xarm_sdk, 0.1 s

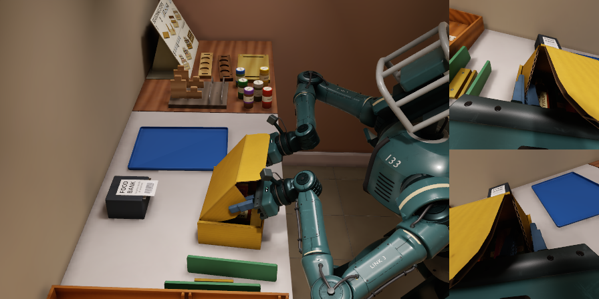R 499 -157 131, 89 -9 -45, -11 -99 -2, 26. L 520 81 134, 89 -9 -45, -9 -100 2, 2. Base. Camera 492 1126 1005, 4 -84 -55, -100 -5 -1
right.set_servo_cartesian([498.7, -156.7, 131.2, -178.0, -63.2, -7.9])
right.set_gripper_position(203)
left.set_servo_cartesian([519.6, 80.7, 134.4, 177.4, -63.4, -2.7])
left.set_gripper_position(18)
base.move(0.0, 0.0, 0.0)

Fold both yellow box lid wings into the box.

right.set_servo_cartesian([486.4, -156.3, 135.8, -178.9, -62.4, -7.9])
left.set_servo_cartesian([520.2, 80.8, 132.0, 177.0, -62.7, -2.6])
left.set_gripper_position(5)
base.move(0.1, -0.1, 0.0)
